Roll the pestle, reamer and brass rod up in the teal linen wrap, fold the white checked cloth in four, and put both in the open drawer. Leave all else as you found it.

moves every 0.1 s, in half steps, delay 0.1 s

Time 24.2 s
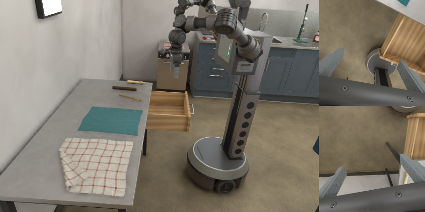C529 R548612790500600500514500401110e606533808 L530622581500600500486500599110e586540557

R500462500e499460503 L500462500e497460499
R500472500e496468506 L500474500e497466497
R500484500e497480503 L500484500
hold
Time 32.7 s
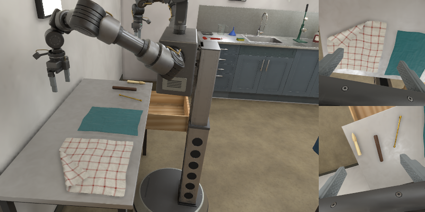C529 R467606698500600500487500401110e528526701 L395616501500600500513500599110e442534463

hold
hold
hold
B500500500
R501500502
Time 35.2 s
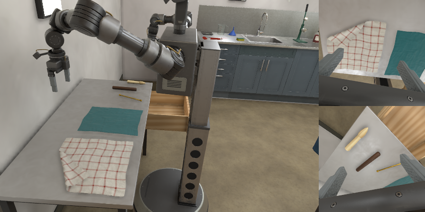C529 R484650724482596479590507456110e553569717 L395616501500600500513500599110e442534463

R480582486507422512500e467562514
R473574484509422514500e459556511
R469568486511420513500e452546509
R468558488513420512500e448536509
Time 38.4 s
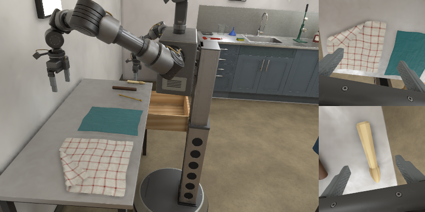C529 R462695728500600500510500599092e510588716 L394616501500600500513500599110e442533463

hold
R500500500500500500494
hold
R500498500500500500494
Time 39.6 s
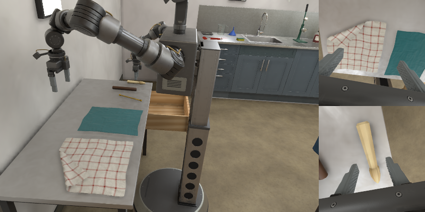C529 R462695728500600500510500599056e510587716 L394616501500600500513500599110e442533463

hold
R499502498
R499516498500498500500
R497532499500496500500
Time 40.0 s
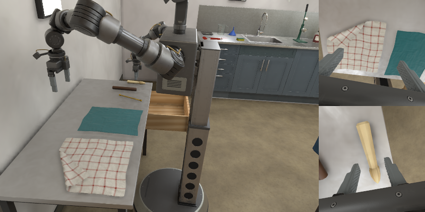C529 R462696728500600500510500600050e509588716 L394616501500600500513500599110e442533463

R497542499
R500544500500500500503
R500534500
R502524499
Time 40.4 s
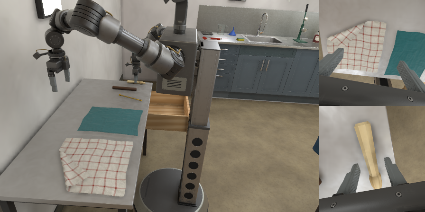C529 R462704728500600500509500600053e506592715 L394616501500600500513500599110e442533463

R500518500
R502516499
hold
R500504500
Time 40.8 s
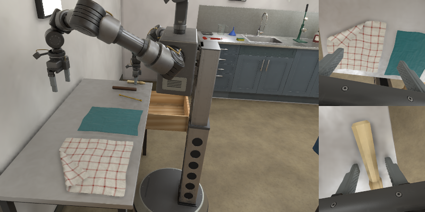C529 R462707728500600500509500600053e504594714 L394616501500600500513500599110e442533463

R500500500
hold
hold
hold
R500506500
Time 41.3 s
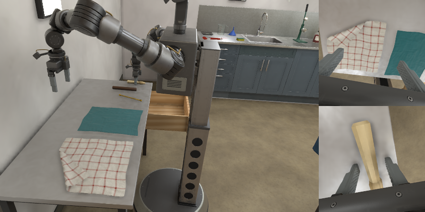C529 R462707728500600500509500600053e504594714 L394616501500600500513500599110e442533463

R500512500
R500512500
hold
hold
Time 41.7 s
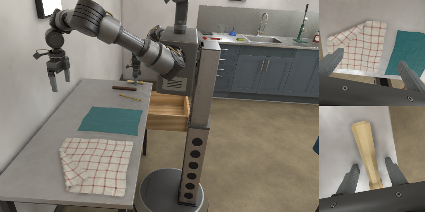C529 R462707728500600500509500600053e504595714 L395616501500600500513500599110e442533463

hold
R500504500500500500460 L510512505500508500500
R500496500500500500460 L522524509500518500500
R500494500500500500460 L536538510500528500500
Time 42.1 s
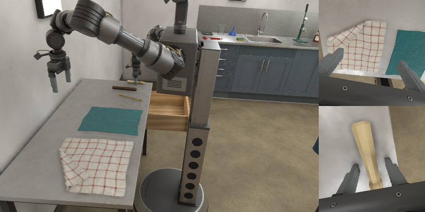C529 R462707728500600500509500600036e504594714 L397619502500600500518500598110e442534461

R502494499500500500464 L542542510500536500500
R502498499 L546546509500538500500
L546548509500540500500
L549552512500538500500
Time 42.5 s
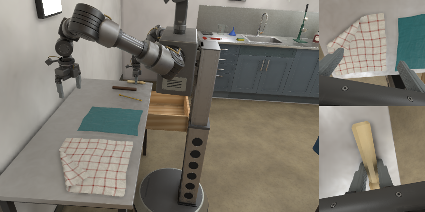C529 R462707728500600500509500600022e505594714 L405628504500600500543500590110e442538458

R500496500 L554556512500538500500
R499472498 L556556513500538500500e489536487
R499446492 L554556512501538497500e485542488
R500434460500510500500 L553554510501538497500
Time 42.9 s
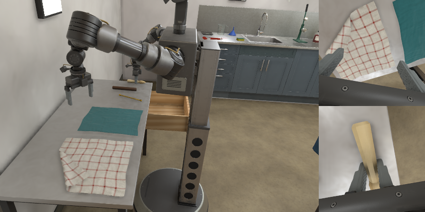C529 R462702728500600500509500600022e507591715 L416639507500600500565500576110e439544456

R500440425500522500500 L550552509500540500500
R500458397500530500500 L550552509500540500500
R498472386500532500500 L549552512500538500500
R500484380499534498500 L549554512500538500500
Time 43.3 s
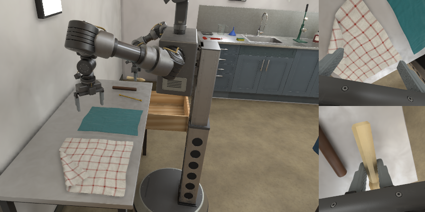C529 R462693710499600501526499596022e512588717 L426649509500600500583500556110e436550456

R499486377499536498500 L552554513500538500500
R499490377499536498500e458498490 L555558511502540499500
R499490377500534500500e445500484 L555558511502540499500
R500494380500534500500e437506479 L550554509500538500500
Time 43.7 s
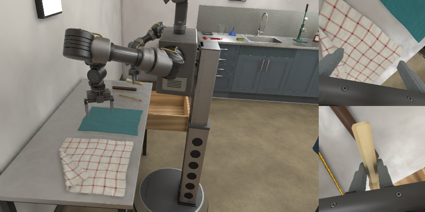C529 R462690686500600501548499588022e504588715 L436661511500600500595500531110e432558460

R500496379498536501500e427512470 L547548510500538500500
R500500380497536499500e415512461 L545548513500538500500
R499500381497536499500 L545546511500536500500
R499498377500536500500 L540542509500532500500
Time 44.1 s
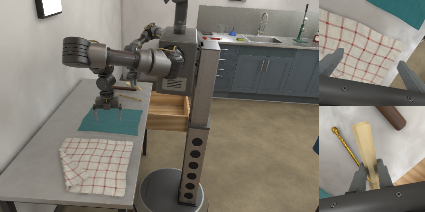C529 R462690659500600500570500571022e488590708 L446672514500600500600500503110e427567466

R499498377500536500500 L530532506500524500500
R500500379500536500500 L518518502500514500500
R500500379500536500500
R500500379500536500500e399518395
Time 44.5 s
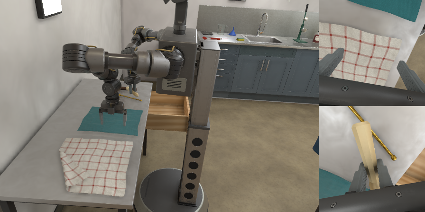C529 R462690637500600501584500555022e467595692 L450675514500600500600500494110e426572469

R500502379500534500500e405514388
R500504379500534500500e410504373 L500500500
R500506379498536501500e420494365
R499508381500536500500
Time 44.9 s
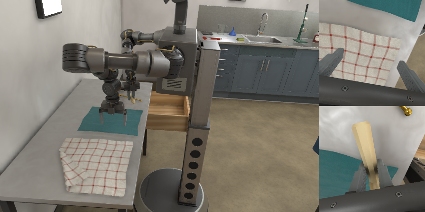C529 R462691610500600500595500530022e449596666 L450675514500600500600500494110e426572470

R500512380499536498500
R500516380499534498500e465522372
R500518380498536501500e471506366
R498522390499534503500e482506377
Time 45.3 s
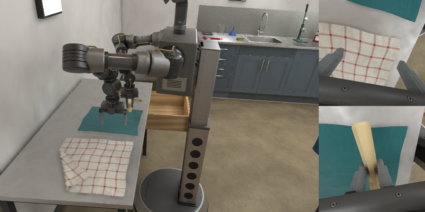C529 R462694586501600500600499507022e441599640 L450675514500600500600500494110e426572470

R499526404498530501500e495518400
R501534434500520500500
R501540461500510500500
R501544485
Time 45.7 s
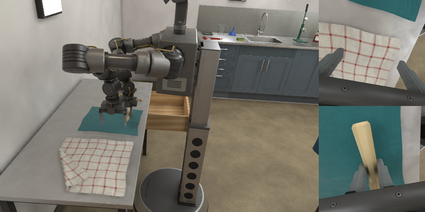C529 R462700574501600501600499495022e441604624 L450675514500600500600500494110e426572469

R500542496
R500526500
R500510500
hold
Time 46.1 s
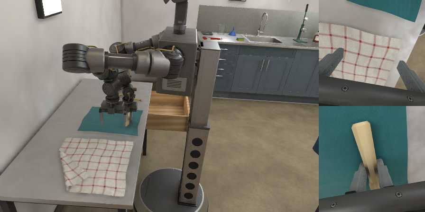C529 R462706574501600500600499494022e442608624 L450675514500600500600500494110e426572469

hold
hold
R500500500500500500529
hold
hold
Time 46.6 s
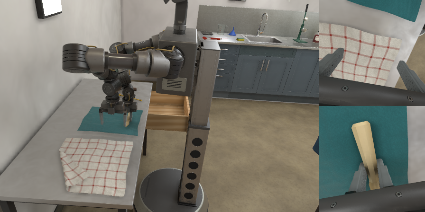C529 R462706574501600500600499494042e442609624 L450675514500600500600500494110e426572469

R500496500
R501478502
R498458507
R496448523500492500500
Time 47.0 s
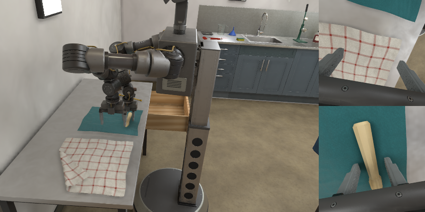C529 R462702574500600500600500495051e441606624 L450675514500600500600500494110e426572469

R493452545500484500500
R488466573500474500500
R484482595500466500500
R483490609500460500500e513472610
